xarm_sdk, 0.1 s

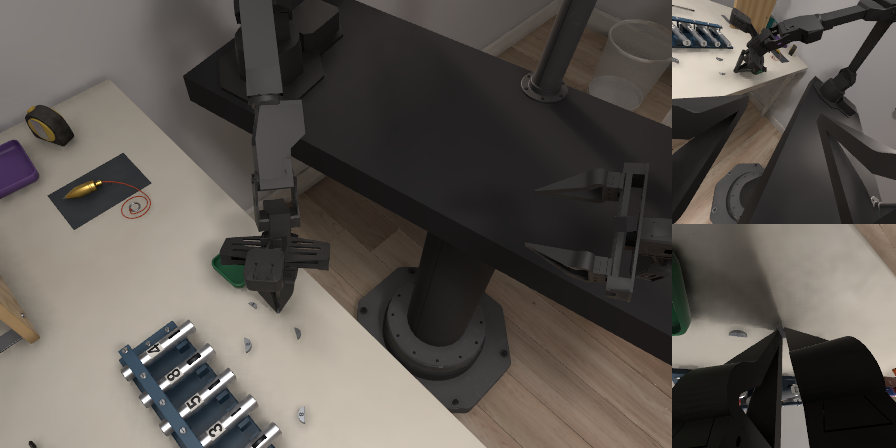R 453 -134 17, 38 24 -89, -54 84 -1, 4. L 252 128 220, 20 -93 -32, -90 -30 31, 66. Camera 684 141 726, -46 -34 -82, -58 81 0
right.set_servo_cartesian([453.2, -133.6, 17.4, -179.6, 26.8, -147.4])
right.set_gripper_position(49)
left.set_servo_cartesian([251.9, 128.0, 219.7, 135.6, -63.8, -30.1])
left.set_gripper_position(850)

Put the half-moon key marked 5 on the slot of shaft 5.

right.set_servo_cartesian([454.6, -134.1, 21.6, -179.7, 27.2, -147.4])
right.set_gripper_position(0)
left.set_servo_cartesian([252.1, 127.8, 219.8, 135.8, -63.9, -30.2])
